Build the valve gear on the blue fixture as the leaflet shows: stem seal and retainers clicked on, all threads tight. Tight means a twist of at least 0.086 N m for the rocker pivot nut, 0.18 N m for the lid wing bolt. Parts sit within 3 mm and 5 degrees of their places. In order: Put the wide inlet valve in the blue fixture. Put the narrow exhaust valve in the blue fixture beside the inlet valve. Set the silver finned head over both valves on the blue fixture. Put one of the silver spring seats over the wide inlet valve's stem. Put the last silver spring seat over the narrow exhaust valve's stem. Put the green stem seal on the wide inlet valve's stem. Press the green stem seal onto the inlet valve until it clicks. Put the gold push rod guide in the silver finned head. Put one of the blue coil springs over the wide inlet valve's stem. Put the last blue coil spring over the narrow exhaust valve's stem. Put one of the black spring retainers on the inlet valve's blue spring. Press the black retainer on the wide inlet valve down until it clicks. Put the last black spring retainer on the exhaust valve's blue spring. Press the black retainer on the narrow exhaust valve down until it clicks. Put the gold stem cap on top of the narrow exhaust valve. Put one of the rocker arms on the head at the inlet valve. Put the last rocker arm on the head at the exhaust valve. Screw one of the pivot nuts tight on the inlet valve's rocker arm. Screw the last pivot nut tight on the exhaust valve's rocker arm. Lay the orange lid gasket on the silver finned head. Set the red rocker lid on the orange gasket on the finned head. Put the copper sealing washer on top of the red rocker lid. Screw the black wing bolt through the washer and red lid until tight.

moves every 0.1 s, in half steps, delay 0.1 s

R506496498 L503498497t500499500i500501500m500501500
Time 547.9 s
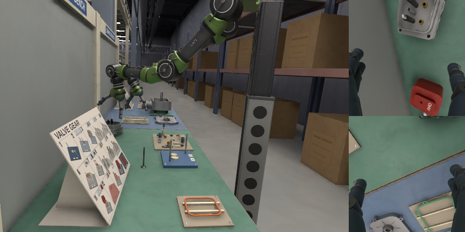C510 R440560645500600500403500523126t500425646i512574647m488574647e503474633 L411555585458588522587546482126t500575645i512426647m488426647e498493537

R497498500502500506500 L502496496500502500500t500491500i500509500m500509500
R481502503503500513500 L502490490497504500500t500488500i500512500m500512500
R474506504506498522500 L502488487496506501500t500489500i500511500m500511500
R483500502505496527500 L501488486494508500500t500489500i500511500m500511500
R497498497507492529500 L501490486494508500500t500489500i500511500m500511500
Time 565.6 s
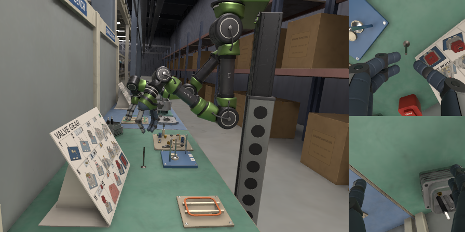C510 R441572625489599500461496408126t500425646i512574647m488574647e526524614 L477556490500600501431501428020t500519645i512482646m488482647e565541511

hold
hold
hold
hold
B500500504
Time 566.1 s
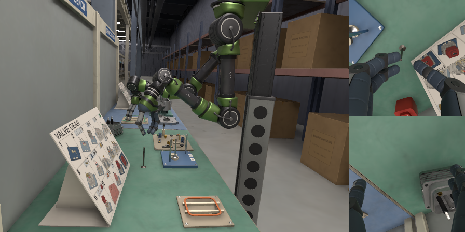C510 R440572626489599500460496408126t500425646i512574647m488574647e526524614 L478557487500600500431500427020t500519645i512482646m488482647e566541511

B498499516
B496499533
B494498550
B493497562
B492497569
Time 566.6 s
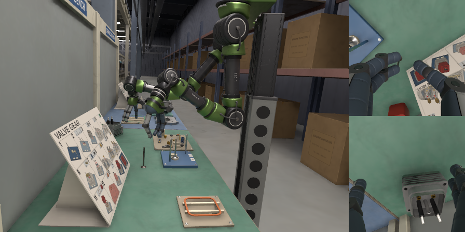C510 R436572610489599499470495405126t500425646i512574647m488574647e523524609 L487557476500600500439500421020t500519645i512482646m488482647e572541510

B492497571
B493497567
B494497558
B495498544
B497499527
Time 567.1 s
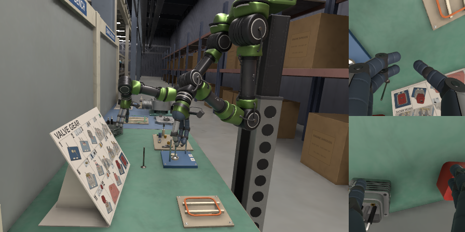C510 R432572575489599497493496400126t500425646i512574647m488574647e517524594 L513557456500600500459500409020t500519645i512482646m488482647e587541509

hold
hold
hold
hold
hold
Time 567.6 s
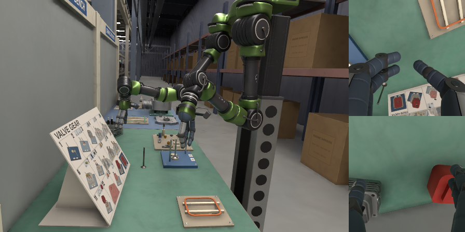C510 R432572571489599496496496400126t500425646i512574647m488574647e516524590 L516557454500600500462500408020t500519645i512482646m488482647e590541509

hold
R505492496500496500500t500507500i500494500m500494500
R508486491500492500500t500512500i500488500m500488500
R511482482503486500500t500511500i500489500m500489500
R516480476503480500500t500511499i500490499m500490499
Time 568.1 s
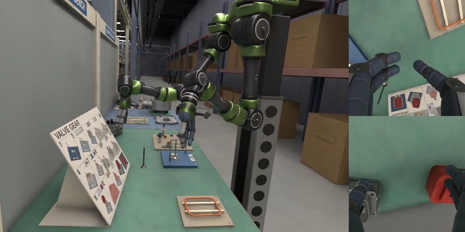C510 R433571570489599496498496400113t500434646i512565647m488565647e516524590 L516557454500600500462500408020t500519645i512482646m488482647e590541509

R521478469503474500500t500511500i500489500m500489500
R524478463503470500500t500511500i500489500m500489500
R527476458504466499500t500512500i500488500m500488500
R527474452504462499500t500511500i500489500m500489500
R529474445504458499500t500511500i500489500m500489500
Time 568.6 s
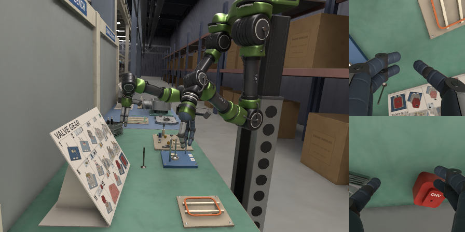C510 R437566563490599497518498402080t500451646i512548647m488548647e520526588 L516557454500600500462500408020t500519645i512482646m488482647e590541509

R531474444504456499500t500512500i500488500m500488500
R534474444504456499500t500512500i500488500m500488500
R534474444504454499500t500512500i500488500m500488500
R534474441504454499500t500512500i500488500m500488500
R534476441504454499500t500513500i500488500m500488500
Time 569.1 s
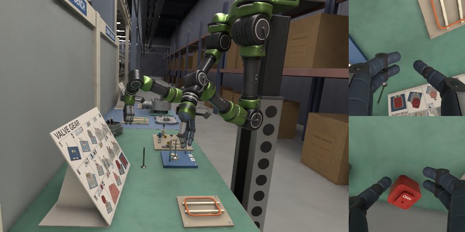C510 R443561551492600497547501412046t500468646i512531647m488531647e524527585 L516557454500600500462500408020t500519645i512482646m488482647e590541509

R534476441503454500500t500505500i500495500m500495500
R534476441503454500500t500510497i500492498m500492498
R534476441502454499500t500504500i500496500m500496500
R532478443503454497500t500509497i500493498m500493498
R534478444503454497500t500519492i500485495m500485495
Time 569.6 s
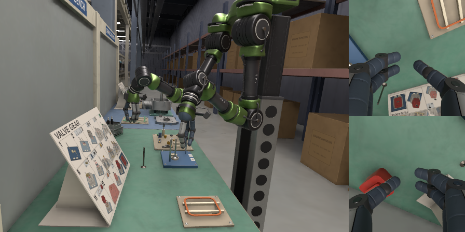C510 R450556538494600498573503432022t500481645i512520646m488520646e529528581 L516557454500600500462500408020t500519645i512482646m488482647e590541509

R534478444504454499500t500503499i500497499m500497499
R535478443502452499500t500507497i500493498m500493498
R534478441502452499500t500488505i500507503m500507503
R534478441502452499500
R534478441502454499500
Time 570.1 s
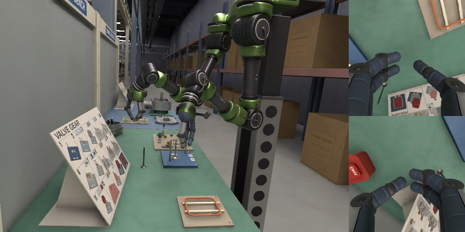C510 R456552526496600498592503460009t500487643i512514645m488514645e532528578 L516557454500600500462500408020t500519645i512482646m488482647e590541509

R534480441502454499500
R534480441502454499500
R534480441502452499500
R534480441502452499500
R534482441502452499500
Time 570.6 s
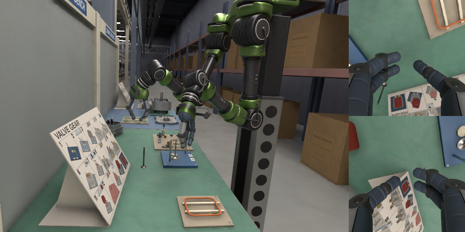C510 R463548514497600499600503493020t500481645i512518646m488518646e534527574 L516557454500600500462500408020t500519645i512482646m488482647e590541509

R535482443500454497500
R532484445500456497500
R532486448500458497500
R527488452500462497500
R525490459500466497500
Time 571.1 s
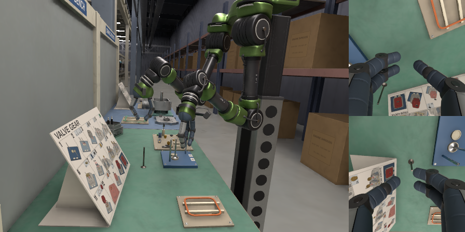C510 R470545502499600500597501525020t500481645i512518646m488518646e534525570 L516557454500600500462500408020t500519645i512482646m488482647e590541509

R522492465499470498500
R519496470500476500500
R516500478500480500500
R511502485500486500500
R506502492
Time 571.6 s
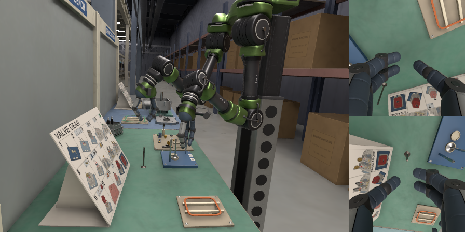C510 R474545495500600500590500543020t500481645i512518646m488518646e535524567 L516557454500600500462500408020t500519645i512482646m488482647e590541509

hold
R503500500
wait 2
R503502503 L501502502
R503514503e498514501 L501514502e499516498
R503530503e497532500 L501530502e499534498
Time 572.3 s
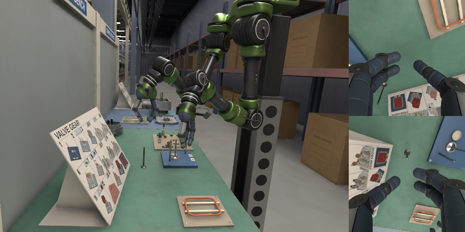C510 R474545494500600500589500545020t500481645i512518646m488518646e535524567 L516557454500600500462500408020t500519645i512482646m488482647e590541509

R503550503e498548501 L503550503e500550500
R501562502e500556503 L503562503e504554502
R501562502e500556503 L501562502e504554502
R501560502e500554503 L501560502e501554502
R503552503e498554501 L501552502e499554498
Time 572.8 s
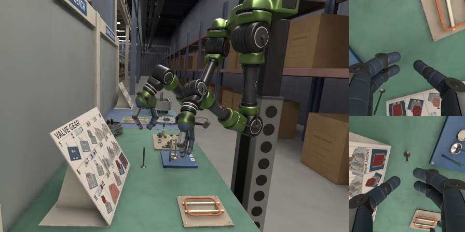C510 R474555494500600500589500545020t500481645i512518646m488518646e535533568 L516568454500600500462500408020t500519645i512482646m488482647e591549509

R503554503e498554501 L503552503e500554500
R503552503e497554500 L503550503e499554498
R501552502e497554500 L500550503e499554498
R501542502e496550495 L500542503e495556497
R501526502e496538495 L501528502e492544497
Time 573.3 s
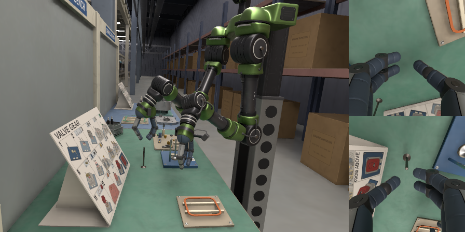C510 R474567494500600500589500545020t500481645i512518646m488518646e535544568 L516579454500600500462500408020t500519645i512482646m488482647e591560509

hold
hold
hold
hold
hold
R503520500
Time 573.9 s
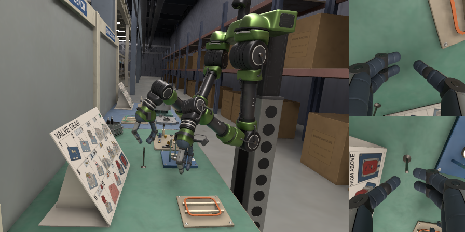C510 R474570494500600500589500545020t500481645i512518646m488518646e535549567 L516582454500600500462500408020t500519645i512482646m488482647e590566509

R505538496499498498500
R506550498
R504548499
R503540503
R501532502
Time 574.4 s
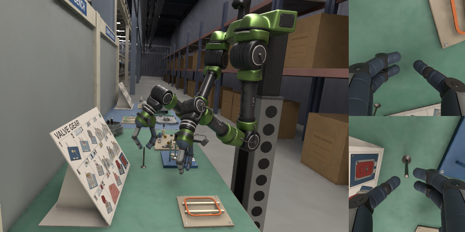C510 R475577493501600500589500546020t500481645i512518646m488518646e536550569 L516582454500600500462500408020t500519645i512482646m488482647e590566509

R501518502
R501508502
hold
hold
hold
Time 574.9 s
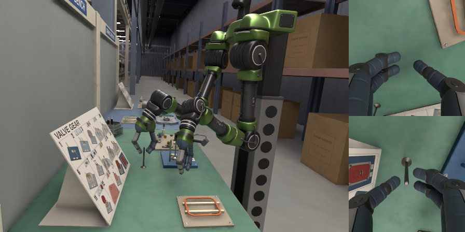C510 R475581493501600500589500546020t500481645i512518646m488518646e537551570 L516582454500600500462500408020t500519645i512482646m488482647e590566509

Rt500502501i500498501
Rt500504500i500495498
Rt500504499i500495498
Rt500505499i500495498
Rt500505499i500495498
Ri500495498
Rt500505499i500495498
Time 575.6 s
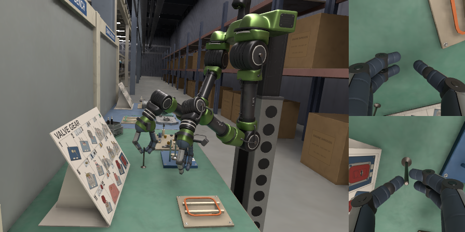C510 R475581493501600500589500546010t500488645i512511644m488518646e537551570 L516582454500600500462500408020t500519645i512482646m488482647e590566509

Rt500505499i500496499
Rt500505499i500497499
Rt500505499i500497500
Ri500496499
hold
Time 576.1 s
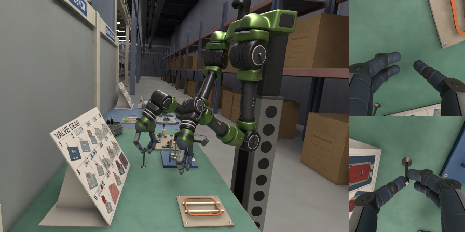C510 R475581493501600500589500546004t500492644i512509644m488518646e537551570 L516582454500600500462500408020t500519645i512482646m488482647e590566509

hold
R501490502
R501478502
R501462502
R501454502
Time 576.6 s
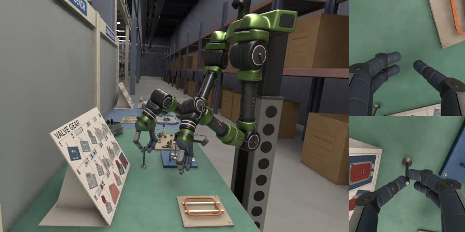C510 R475579493501600500589500546004t500492644i512509644m488518646e537551569 L516582454500600500462500408020t500519645i512482646m488482647e590566509

R501464502
R503478503
R503492503
hold
hold
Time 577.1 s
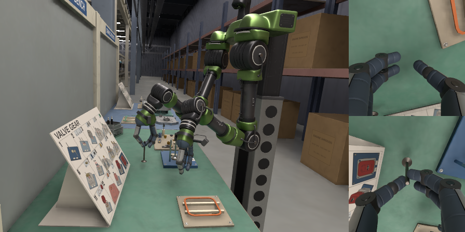C510 R475574493500600500589500546004t500492644i512509644m488518646e536550568 L516582454500600500462500408020t500519645i512482646m488482647e590566509

R515480514500498500500
R532460530500496500500
R563450557501492502500
R588454580501488502500
R608468597503484500500
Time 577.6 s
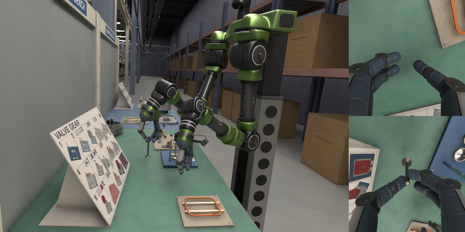C510 R480568498500600500588500548004t500492644i512509644m488518646e537551570 L516583454500600500462500408020t500519645i512482646m488482647e590566509

R616482606502484499500
R616498606502484499500
R609514601502484499500
R587530581502488499500
R561538558502490499500
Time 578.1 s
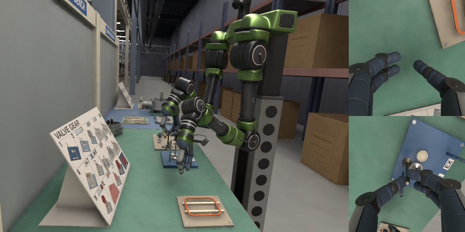C510 R503567519499600500582501558004t500492644i512509644m488518646e551562587 L516582454500600500462500408020t500519645i512482646m488482647e590566509

R533532532
R516518515
R507506505502500499500
hold
hold
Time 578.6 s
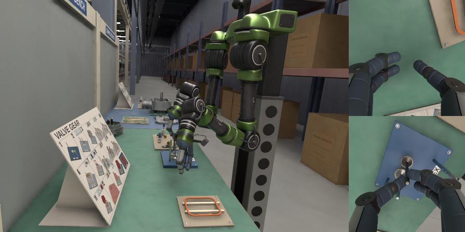C510 R508572524500600500580500560004t500492644i512509644m488518646e557565597 L516582454500600500462500408020t500519645i512482646m488482647e590566509

hold
R504506499
R505512496
R505520496
R504522499
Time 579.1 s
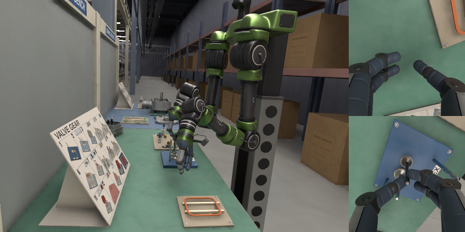C510 R509573524500600501580499560004t500492644i512509644m488518646e557565597 L516582454500600500462500408020t500519645i512482646m488482647e590566509

hold
R503508503
hold
hold
hold
Rt500502499i500498499
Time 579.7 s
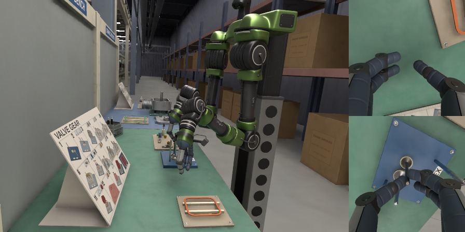C510 R509575524500600501580499560004t500492644i512509644m488518646e558565598 L516582454500600500462500408020t500519645i512482646m488482647e590566509

R501498502t500499500i500499500
R501490502t500498500i500502500m500502500
R501480502t500497500i500503500m500503500
R501468502t500497500i500504500m500505500
R501462502t500497500m500502500
R501470502t500493500i500503501m500499500
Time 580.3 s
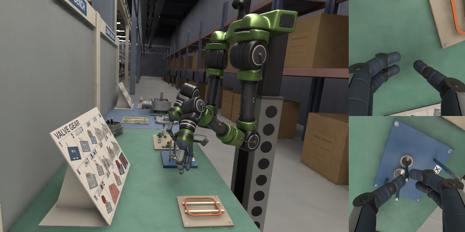C510 R509572523500600501580499560011t500489644i512512644m488522646e557565597 L516582454500600500462500408020t500519645i512482646m488482647e590566509

Rt500493501i500504502m500496500
Ri500504502
hold
Ri500502501
Rt500499500
R497496505498504501500t500491500i500510500m500508500
R485490516498512501500t500482500i500518500m500517500
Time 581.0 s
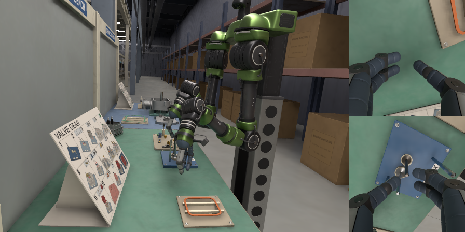C510 R509569524500600501580499560019t500482645i512517646m488518646e556564595 L516582454500600500462500408020t500519645i512482646m488482647e590566509

R468484530500522503500t500476500i500524500m500524500
R452482545500534503500t500474500i500527500m500527500
R437484558500544503500t500473500i500528500m500528500
R426486567500554503500t500475500i500526500m500526500
R418488574500558503500
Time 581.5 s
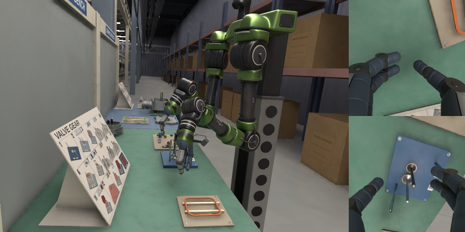C510 R502567529499600500589501546083t500449646i512549647m488549647e555564595 L516582454500600500462500408020t500519645i512482646m488482647e590566509

R415488577501562504500
R414490578500562506500
R411490578500562506500
R411490578498562504500
R411492578498562504500
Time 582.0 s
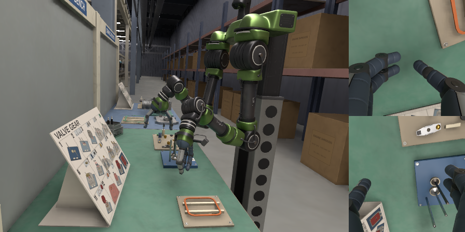C510 R484565544497600500600503505116t500433646i512566647m488566647e549563595 L516582454500600500462500408020t500519645i512482646m488482647e590566509

R412492579498562504500
R412494579498562504500
R411492578498562504500
R413494576498562504500
R413494576498562504500
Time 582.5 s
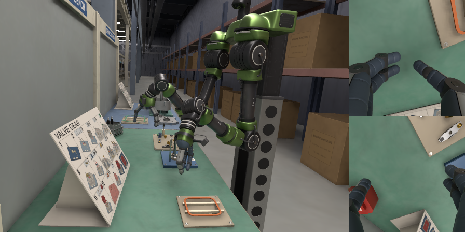C510 R465564560496600500592504461116t500433646i512566647m488566647e540561594 L516582454500600500462500408020t500519645i512482646m488482647e590566509

R412494579497562505500
R412494579497562505500 L501498502
R412496579497562505500
R411496578497562505500
R411496578495562504500
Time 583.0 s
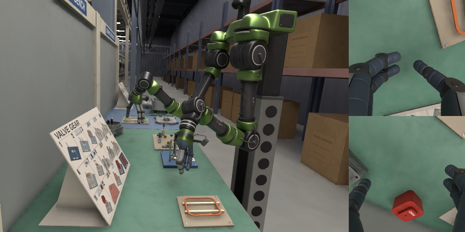C510 R446563575493600500566505425116t500433646i512566647m488566647e527556594 L516582454500600500462500408020t500519645i512482646m488482647e590566509

R411496578494562505500
R414498578495562507500
R414498578495562510500
R414500578494562511500
R414500578492562512500
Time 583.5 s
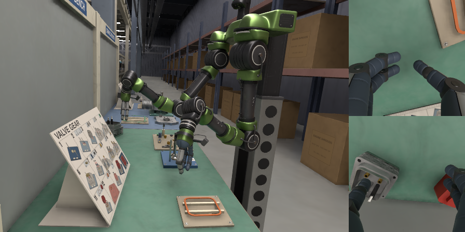C510 R427563591490599500528503404116t500433646i512566647m488566647e512548596 L516582454500600500462500408020t500519645i512482646m488482647e590566509

R415502577491560514500
R420502573491556511500
R429504565492550507500
R441506551494542500500
R456508538496530493500
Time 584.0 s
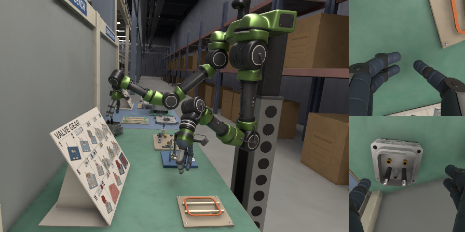C510 R410563606483598500486497401116t500433646i512566647m488566647e498536602 L516582454500600500462500408020t500519645i512482646m488482647e590566509

R471508525496520490500
hold
hold
hold
hold
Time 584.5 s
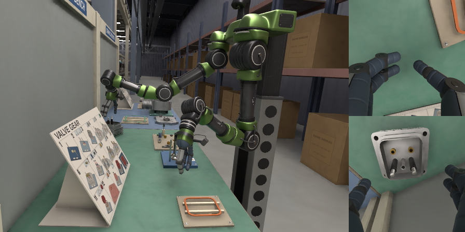C510 R403565611488599500471496404116t500433646i512566647m488566647e490527604 L516582454500600500462500408020t500519645i512482646m488482647e590566509

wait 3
R502498499
hold
hold
R503498500
hold
hold
R510518505500502497500
R517538507500502494500
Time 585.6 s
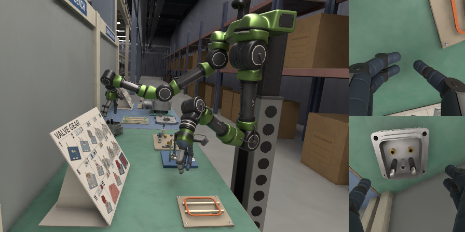C510 R403565611487599500471496404116t500433646i512566647m488566647e490527604 L516582454500600500462500408020t500519645i512482646m488482647e590566509

R514556507501502486500
R508562503500500482500
R503564503500500482500
R503566500499500487500
R503554500501500492500
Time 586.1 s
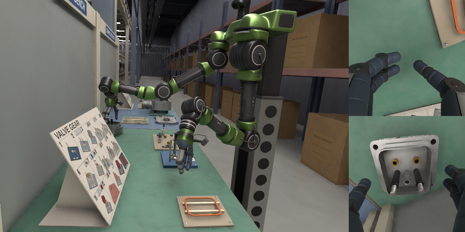C510 R405577612498600500470500404116t500433646i512566647m488566647e488524604 L516582454500600500462500408020t500519645i512482646m488482647e590566509

R503540500
hold
hold
R503500500
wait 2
Rt500504500i500496500m500496500
